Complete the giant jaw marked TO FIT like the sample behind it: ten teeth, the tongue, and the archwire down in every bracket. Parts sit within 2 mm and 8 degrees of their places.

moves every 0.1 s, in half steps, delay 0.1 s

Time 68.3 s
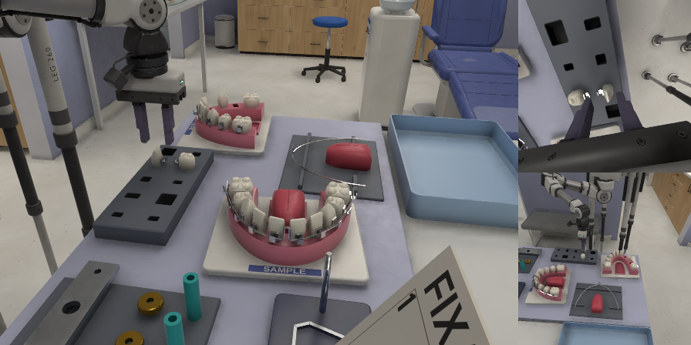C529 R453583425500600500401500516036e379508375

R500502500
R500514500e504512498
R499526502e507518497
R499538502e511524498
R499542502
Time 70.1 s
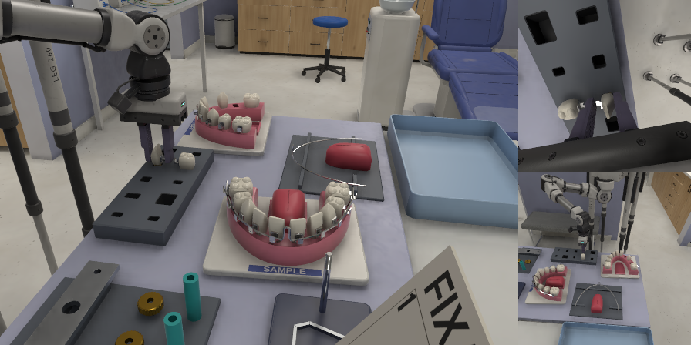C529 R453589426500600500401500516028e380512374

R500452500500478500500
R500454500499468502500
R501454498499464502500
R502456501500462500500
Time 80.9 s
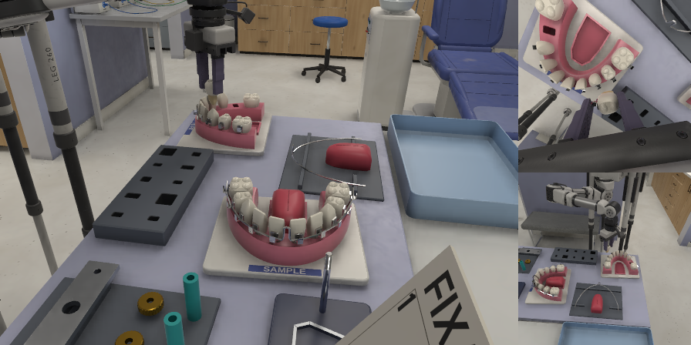C529 R476569467500600500558500418038e426512392

R526504597500540500500
R527506596500538500500
R525508592501536498500
R523512583501534498500
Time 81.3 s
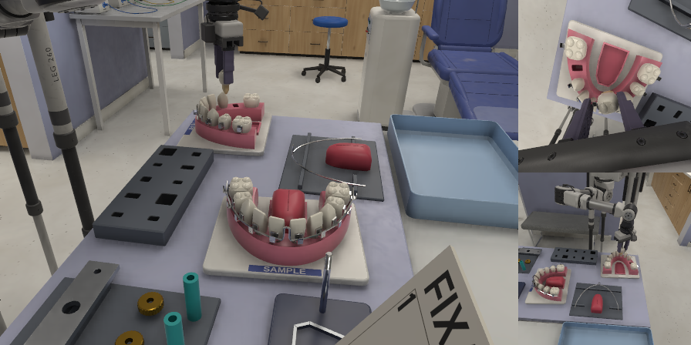C529 R481570485499600500537500407038e440510407

R518514563501526498500
R512514542500518500500e527510535
R505508521500510500500
hold
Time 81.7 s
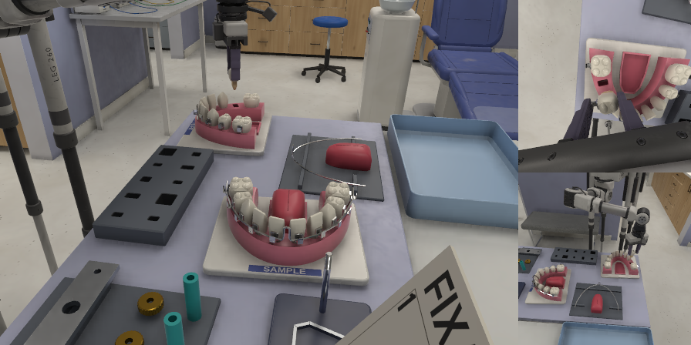C529 R484573497499600500520500402038e446511415

hold
hold
R500514500
R499528502
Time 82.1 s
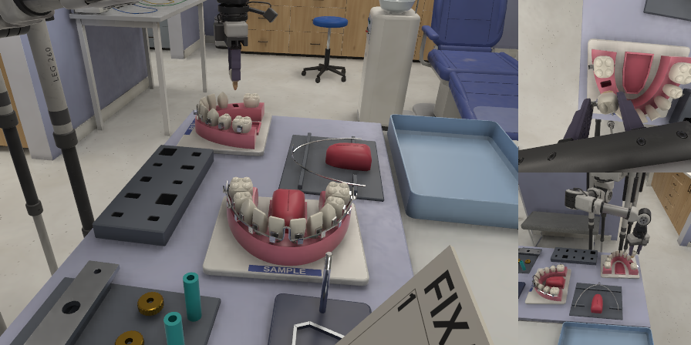C529 R484575497500600500519500402038e446511415

R499542502
R499548502
R500544500
R500534500
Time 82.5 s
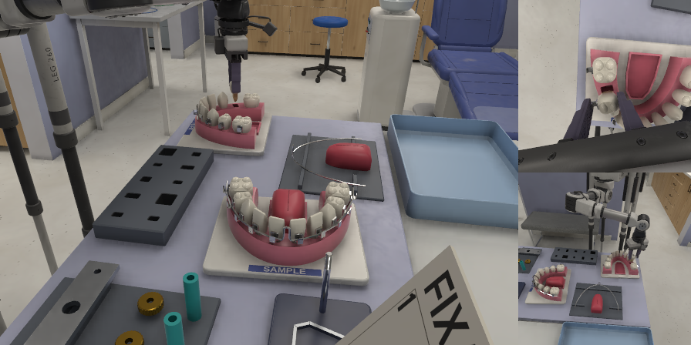C529 R484583498500600500519500402038e447516415

R500526500
R500524500501500498510
R500522500500500500508
R498520499
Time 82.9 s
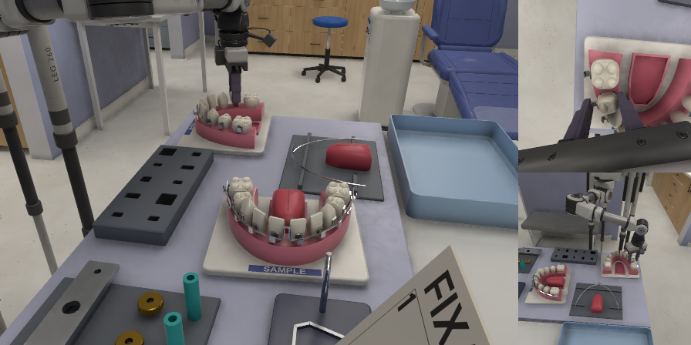C529 R484588497500600500519500402038e447518415

R498512499
hold
R500500500
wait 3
R500484500500502500500
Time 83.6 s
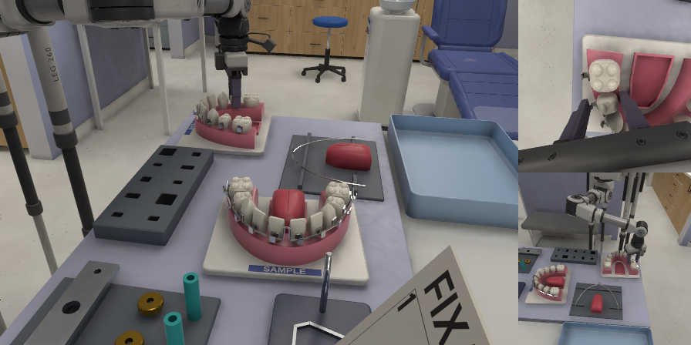C529 R484590497500600500519500402046e448519415

R502466501500506500500
R503446499500508500500
R508436496500510500524
R529438486500512500500
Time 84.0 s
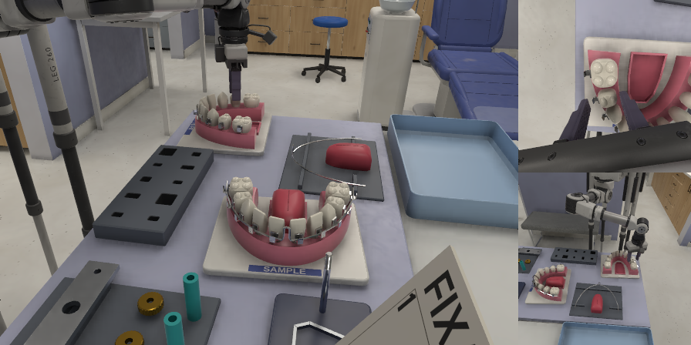C529 R484582497500600500515500401046e447514415

R550452476500514500500
R573472467500516500500
R589488458500516500500
R595498456500516500500
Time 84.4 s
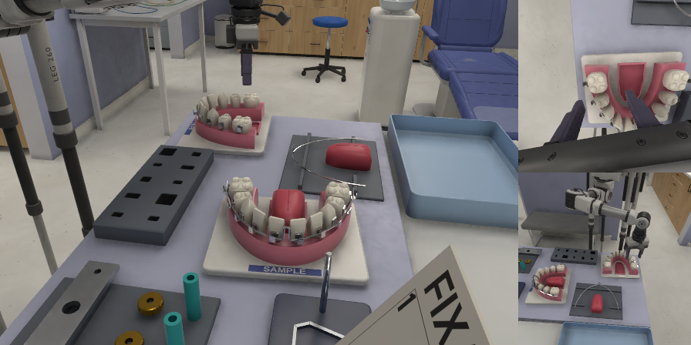C529 R496573492500600500505500400070e447512416

R598502455500516500500
R597506457498516499500
R595508456498518499500
R589510458499516497500
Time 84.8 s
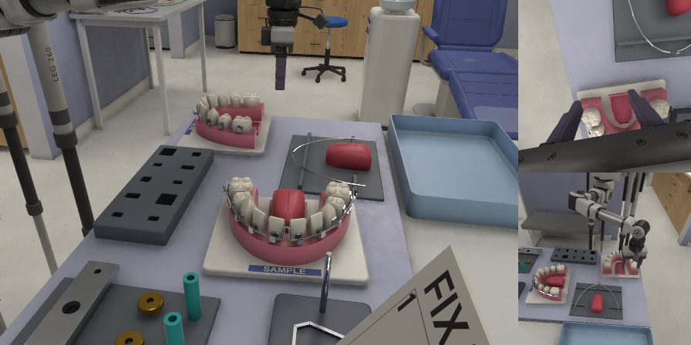C529 R516573483499600500493500400070e451514422

R579514462499514497500
R560514473498510499500
R540512484498508499500
R520508492
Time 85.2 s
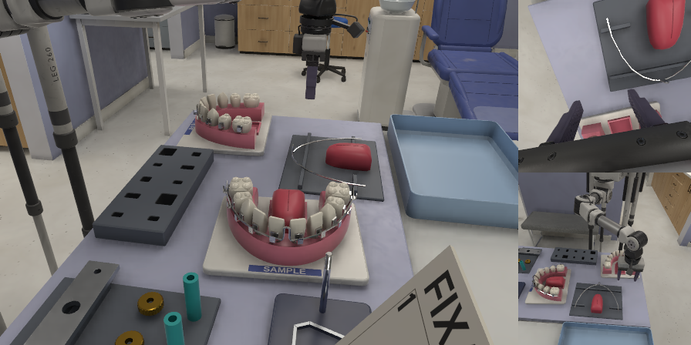C529 R531576476499600500484500401070e454517428

hold
hold
hold
B503498500
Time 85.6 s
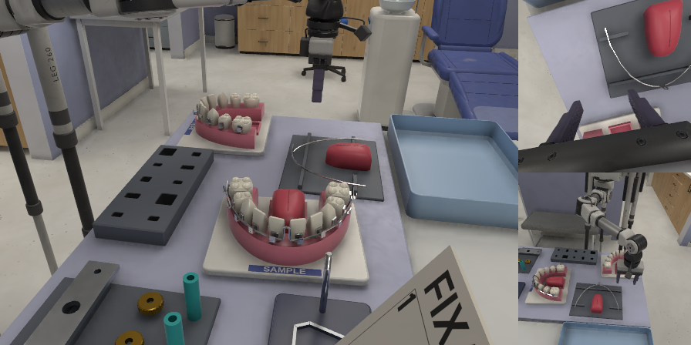C529 R532576475500600500483500401070e454518429

B512492500
B525482500
R502502497 B538474500
B546468500
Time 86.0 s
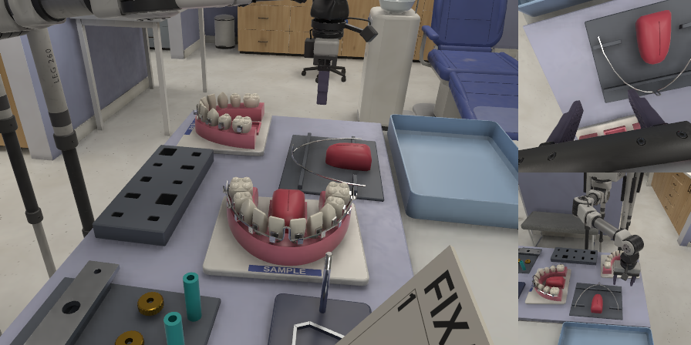C529 R536576466500600499483499401070e459517419

B549466500
B547467500
B541472500
B531479500
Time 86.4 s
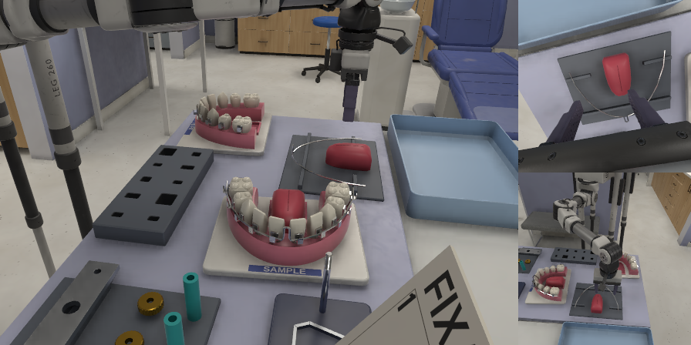C529 R546576444500600500483500401070e468517397

B518488500
hold
hold
hold
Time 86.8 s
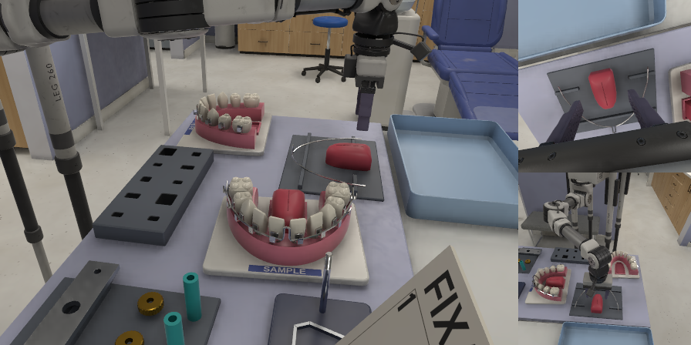C529 R548576440500600500483500401070e471517392

hold
hold
hold
hold
R500516500
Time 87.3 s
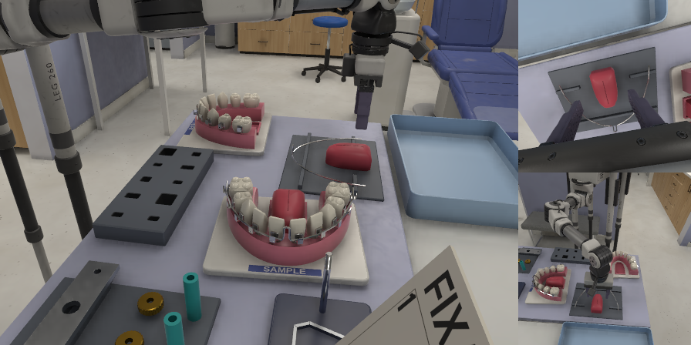C529 R549576439500600500483500401070e471517393

R500534500
R498556499
R498566499500502500500
R497570501
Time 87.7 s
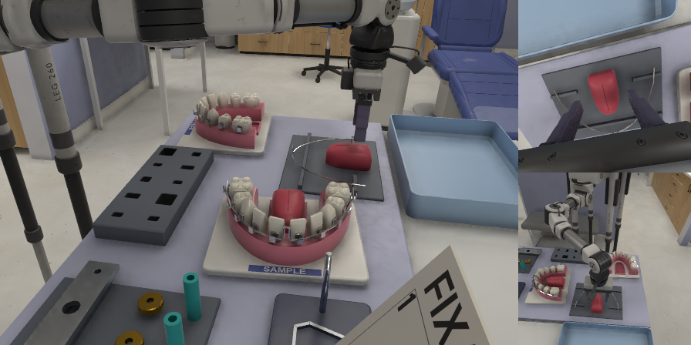C529 R548588439500600500482499402070e471522392

R499562502
R500546500
R500530500500500500493
R500518500
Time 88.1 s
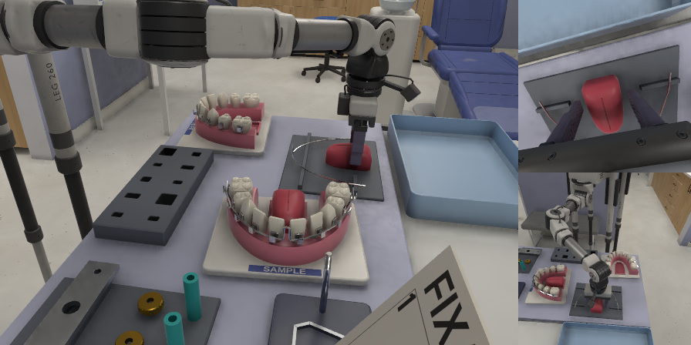C529 R548597439500600500482500402070e472527392

hold
hold
hold
R500500500500500500493
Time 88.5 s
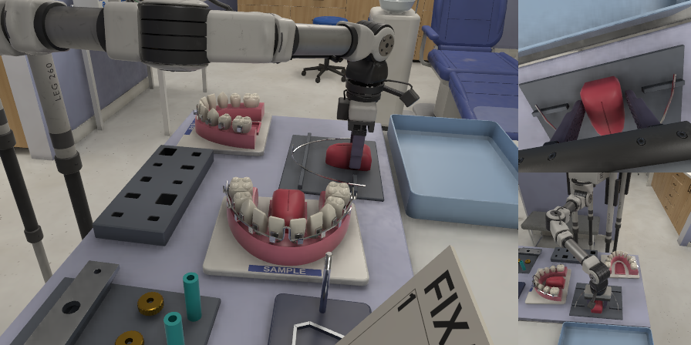C529 R548597439500600500482500402057e472528392

R500500500
R500500500500500500493
hold
R500500500500500500493
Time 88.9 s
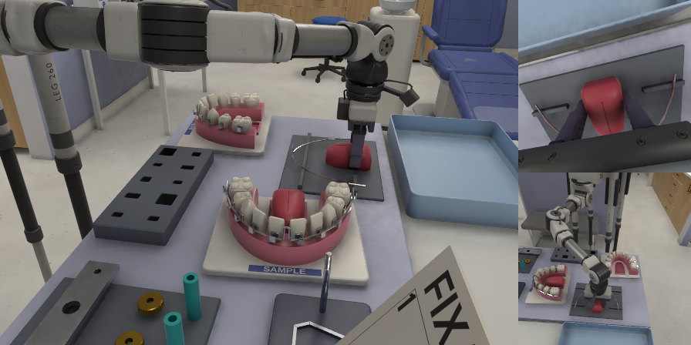C529 R548597439500600500482500402053e472528392

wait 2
R500482500500500500504
R500458500
R500428500
R496410502500498500500
R482404512
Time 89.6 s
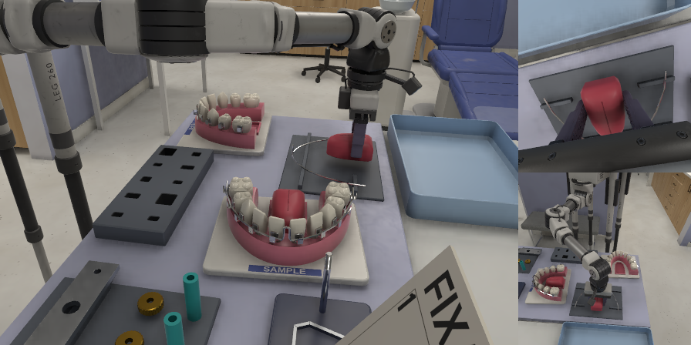C529 R548585440500600500482500402053e471521392

R460416526500498500500
R434444544500498500500
R415470558502496501500
R405488566
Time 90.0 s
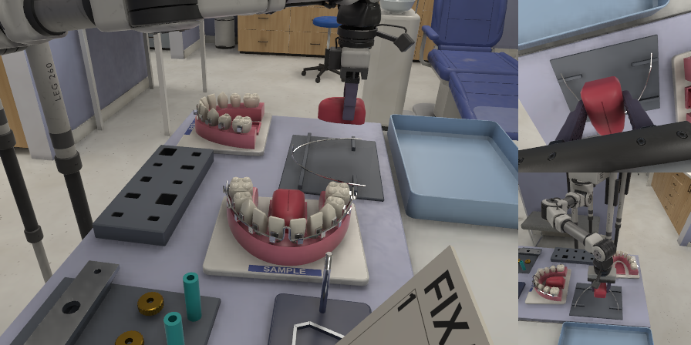C529 R538573446501600499484500401053e468513387

R402496566501498503500
R400500565499498502500
R401502568
R401502568502496501500
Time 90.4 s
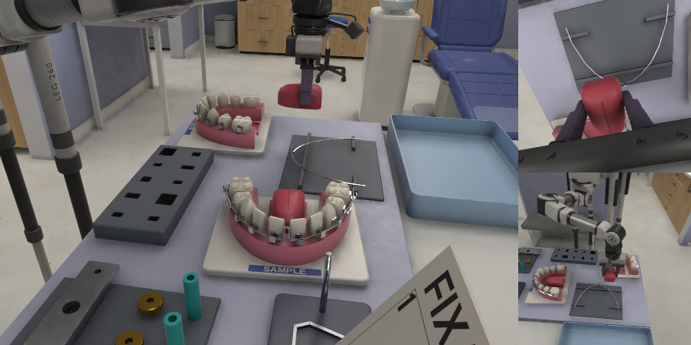C529 R516572461500600499486499401053e466509386

R402504566502496501500
R407510563
R415514558500498500500
R436514544
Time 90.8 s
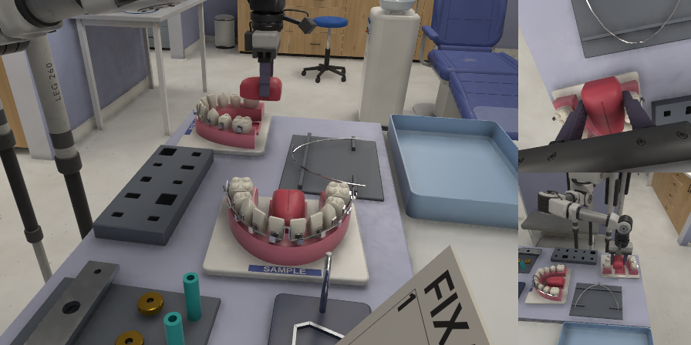C529 R496574474501600499488500401053e467507389

R457514529
R478510514501498503500
Re504514501
hold
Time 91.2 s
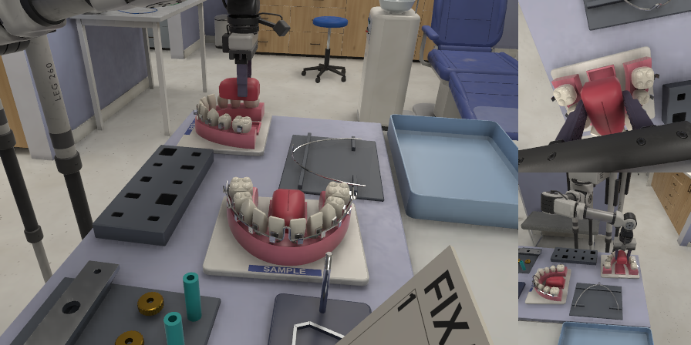C529 R491576478500600499489499401053e468508391

hold
R500510500
R500524500
R500540500500502500500
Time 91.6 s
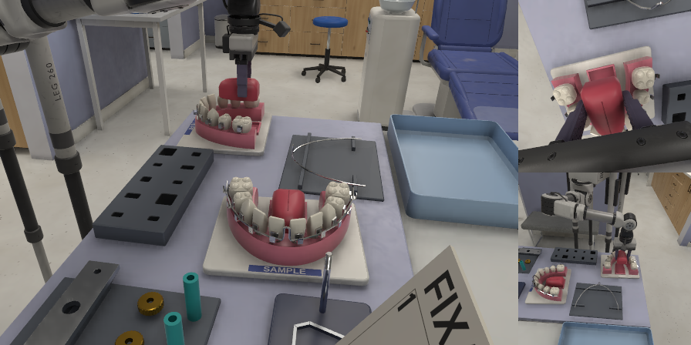C529 R491578478499600499489499401053e468510391

R500550500501502498500
R499554502
R499552502
R500542500
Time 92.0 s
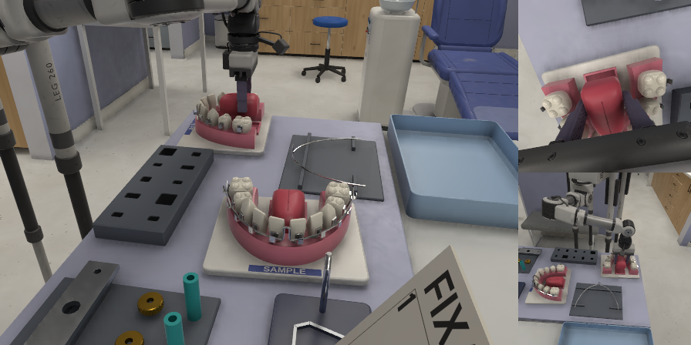C529 R491589478500600500488500401053e470515391

R500530500
R500516500
hold
hold
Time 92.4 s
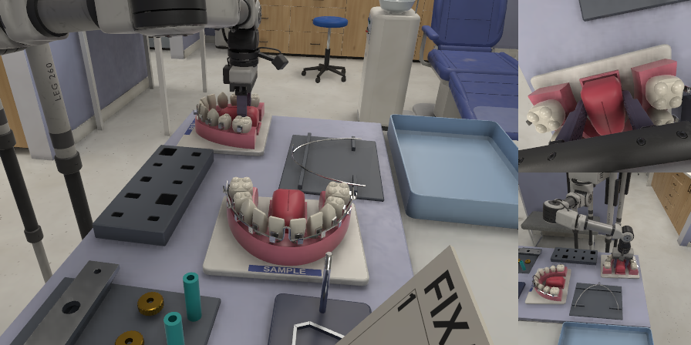C529 R491593478500600500488500401053e470517391

hold
R500506500499500502500
R502512501
R502516501499500502500
R500514500501500503500
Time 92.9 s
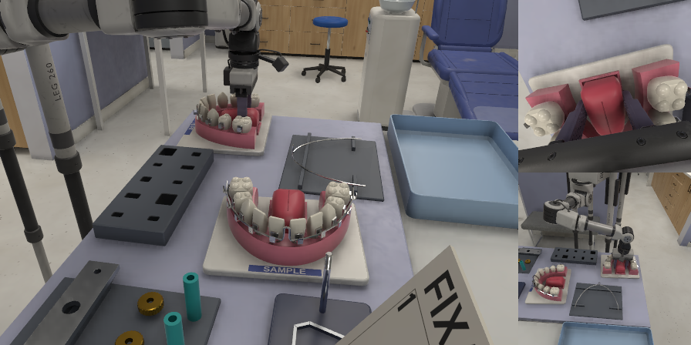C529 R491595478499600499488499401053e471518392

hold
hold
R500504500500500500510
R500504500500500500508
hold
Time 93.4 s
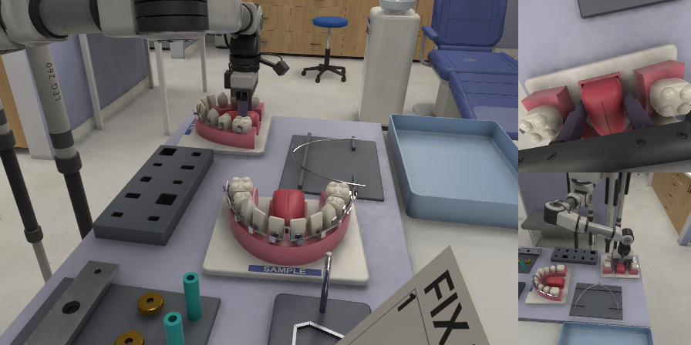C529 R491596478499600499488499401054e471518392

hold
hold
hold
R500496500
R500480500
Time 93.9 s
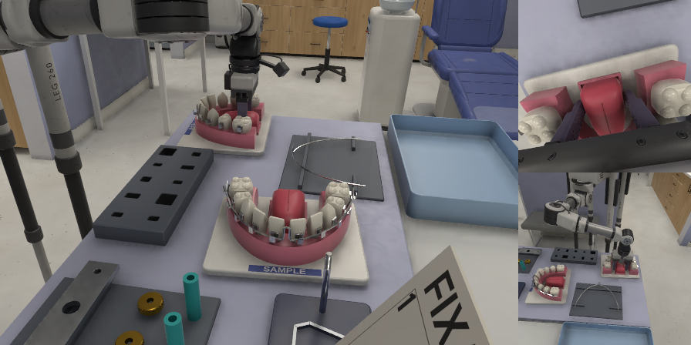C529 R491596478499600499488499401061e471519392

R500460500
R500434500500502500500
R501420498
R510424490500502500500
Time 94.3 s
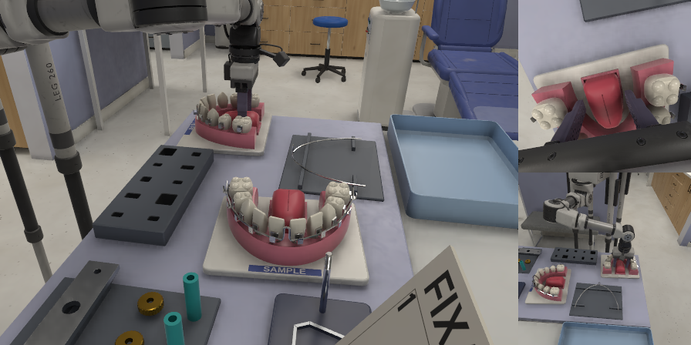C529 R491584478499600500487499401061e469512391

R521442473500502500493
R540470448500504500500
R556494424
R565512411500502500493
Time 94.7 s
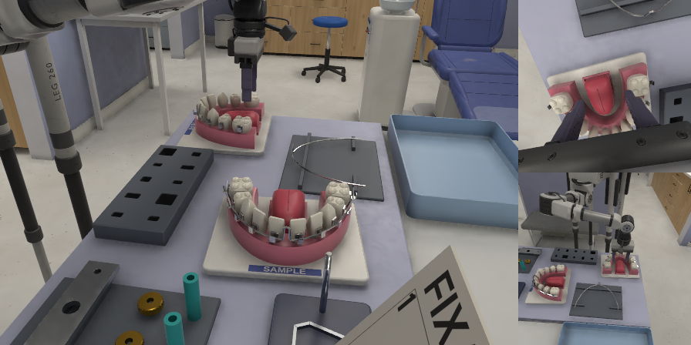C529 R498576469499600500485499401054e465509385

R569520409501504498500
R566526414499504497493
R558530421
R543528440498502499493
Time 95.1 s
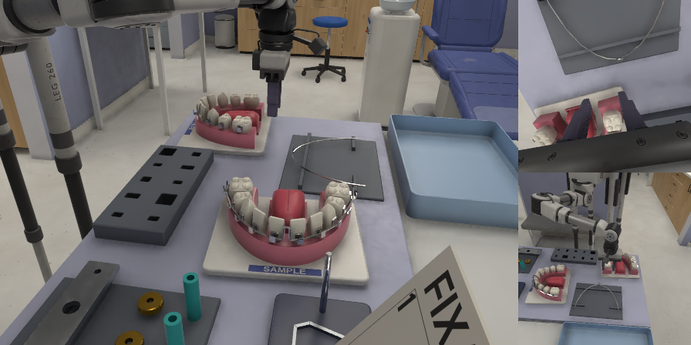C529 R512581451500600500483500401041e461513376

R530522460
R515512481500500500493
R504504493
R500500500501500498495
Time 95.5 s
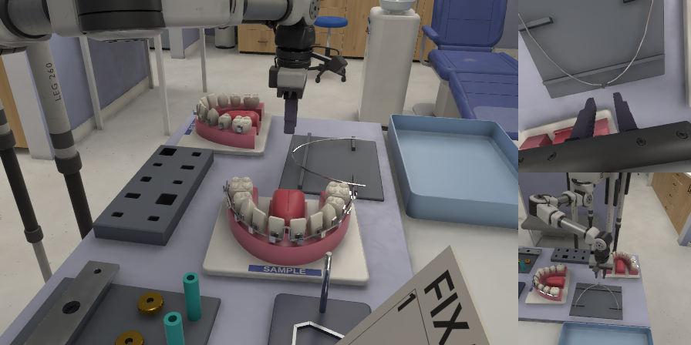C529 R516584445499600500483500401027e460515374

hold
hold
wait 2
R499500502
R501500503
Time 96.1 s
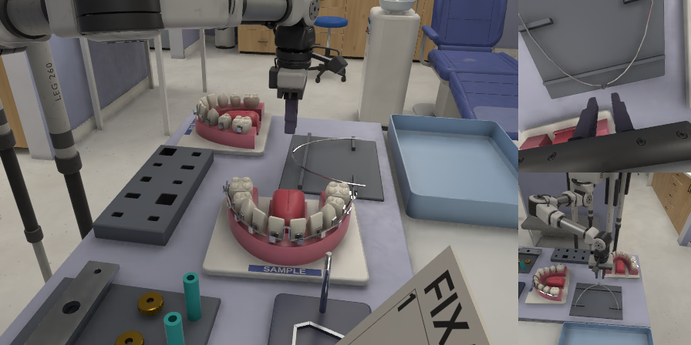C529 R515584445500600500483500401022e460515374

hold
hold
hold
R500514500
R501528498
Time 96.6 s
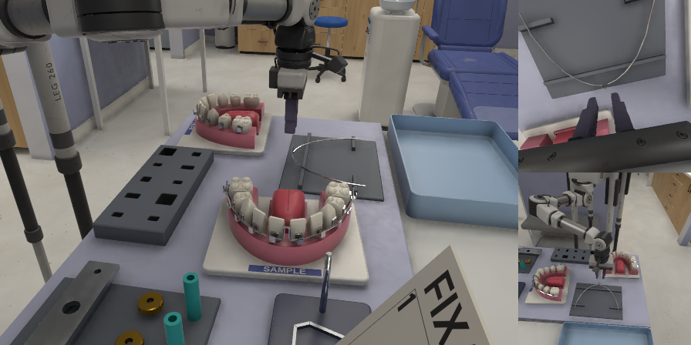C529 R516585446500600500483500401022e460515374

R501542498
R501544498
R500538500
R500526500500500500493
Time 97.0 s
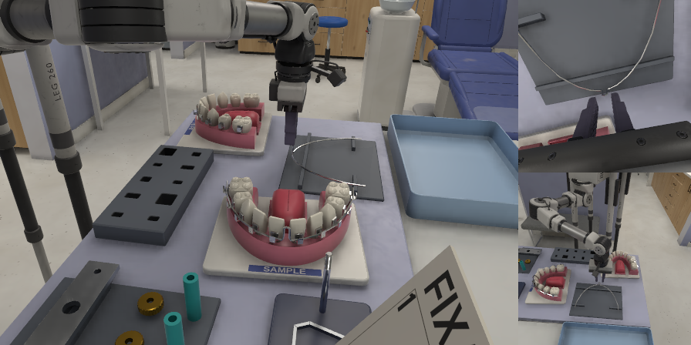C529 R516593445500600500483500401022e461519374

R499516497
hold
R500502500
R500500500500500500494
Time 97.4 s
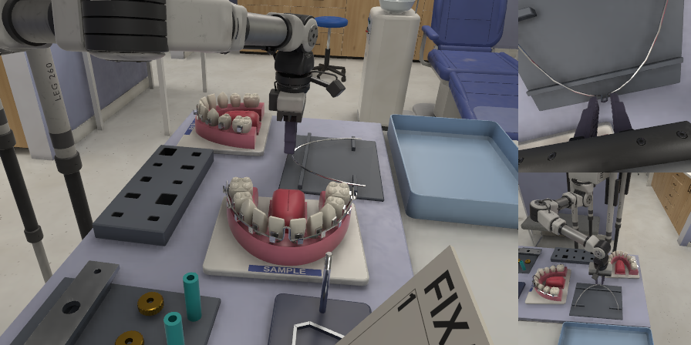C529 R516596445500600500483500401015e461520374

hold
R500500500500500500497
hold
R500500500500500500497
R500500500500500500497
R500500500500500500497
R500500500500500500497
R500496500500500500497
R500482500500500500497
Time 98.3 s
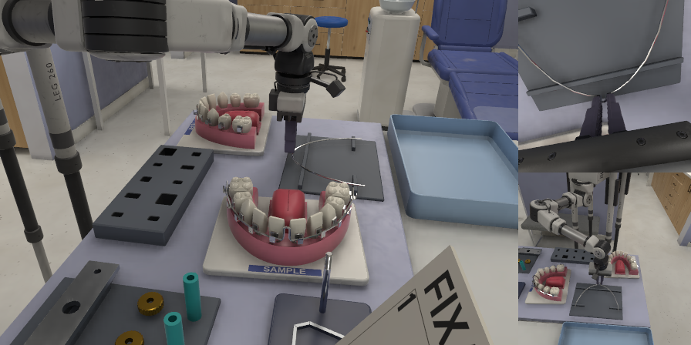C529 R516595445500600500483500401010e461520374

R500462500500500500497
R500434500500500500497
R499414502500500500497e493464500
R489414509500498500497
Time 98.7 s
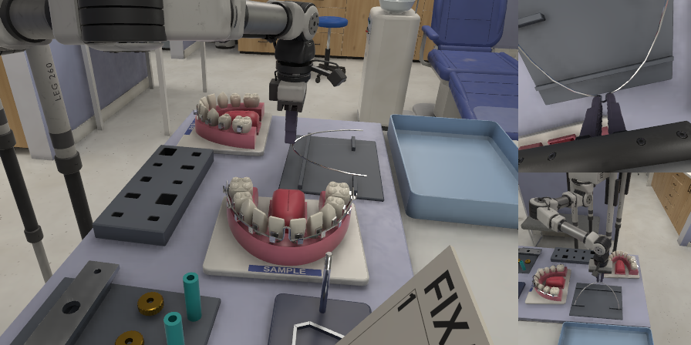C529 R516583445500600500483500401010e460515374

R473428518
R446452536499498502500
R421472553499498502497
R406488564500496500497
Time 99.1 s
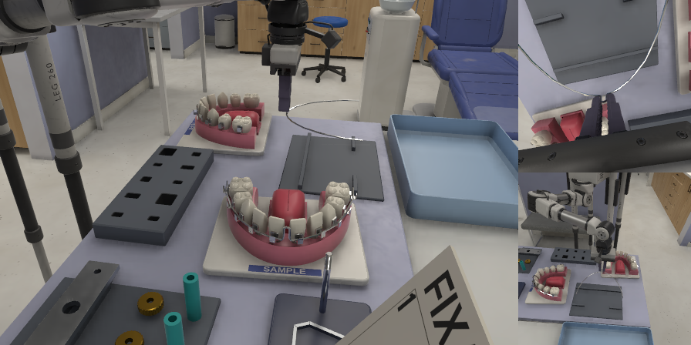C529 R508573451500600500484500401010e459508375

R403496565500496500497
R403500565500498500497
R403502565500498500497
R403504565502496501497
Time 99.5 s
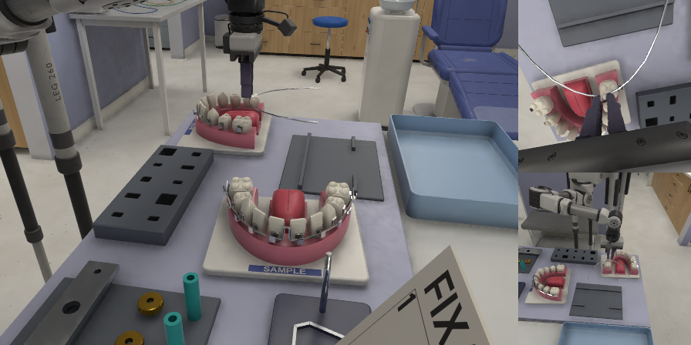C529 R488572464501600500486500401010e460504379

R403506565501496503497e524496543
R408508561501498503497
R417512555500498500500
R438514542500498500497
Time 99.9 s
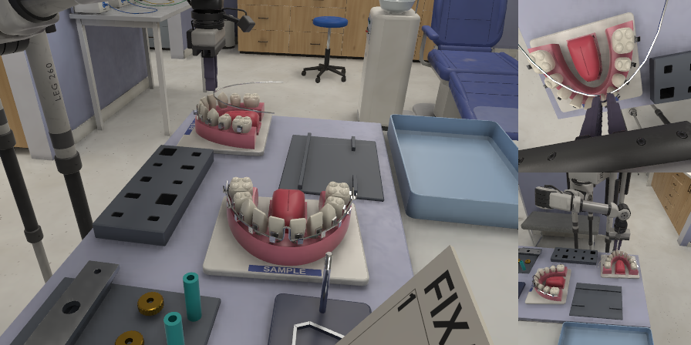C529 R468573477500600500488500401010e465502388

R458514530500498500497
R481510514502500501497
R493504503
hold
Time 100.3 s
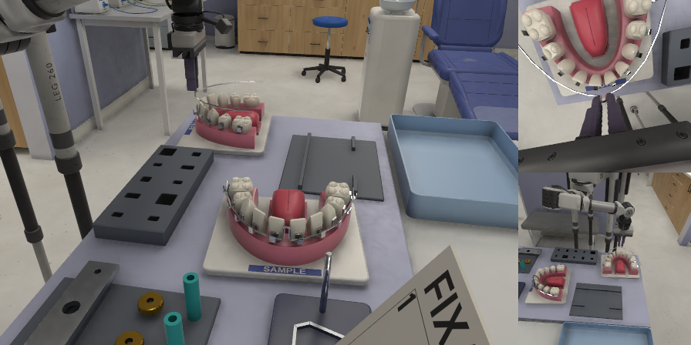C529 R461576482500600500489500401010e467502392

hold
R500512500
R498526499
R497532498
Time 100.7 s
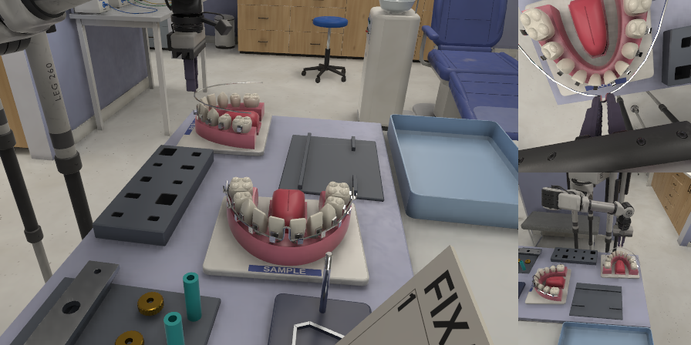C529 R461578482500600500489500401010e467503393

R498530499500498500497
R500518500500498500497
hold
R500500500
